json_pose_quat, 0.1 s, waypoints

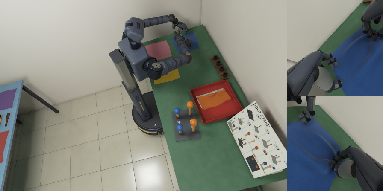R 590 106 25, -1 0 -100, 99 -13 -1, 0, tips 20 52 121, 24 61 124, 9 55 125, -10 42 56, -22 42 51. L 652 277 52, -1 1 -100, -85 53 2, 41, tips 15 -19 124, 24 -75 125, 6 -75 125, -10 -40 66, -22 -40 59. Base. Camera -224 -1051 1489, 9 53 -84, 85 -48 -21
{"right": {"position": [0.590, 0.106, 0.025], "rotation": [0.004, -0.752, -0.659, 0.003], "gripper": 0.000, "thumb": [0.020, 0.052, 0.121], "index": [0.024, 0.061, 0.124], "middle": [0.009, 0.055, 0.125], "ring": [-0.010, 0.042, 0.056], "little": [-0.022, 0.042, 0.051]}, "left": {"position": [0.652, 0.277, 0.052], "rotation": [0.005, 0.487, -0.873, -0.006], "gripper": 0.041, "thumb": [0.015, -0.019, 0.124], "index": [0.024, -0.075, 0.125], "middle": [0.006, -0.075, 0.125], "ring": [-0.010, -0.040, 0.066], "little": [-0.022, -0.040, 0.059]}, "base": [0.000, 0.000, 0.000]}

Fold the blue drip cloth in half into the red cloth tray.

{"right": {"position": [0.590, 0.105, 0.039], "rotation": [0.006, -0.753, -0.659, 0.004], "thumb": [0.019, 0.070, 0.110], "index": [0.022, 0.051, 0.121], "middle": [0.005, 0.040, 0.117], "little": [-0.021, 0.041, 0.052]}, "left": {"position": [0.652, 0.276, 0.053], "little": [-0.022, -0.040, 0.060]}, "base": [0.000, 0.000, 0.001]}
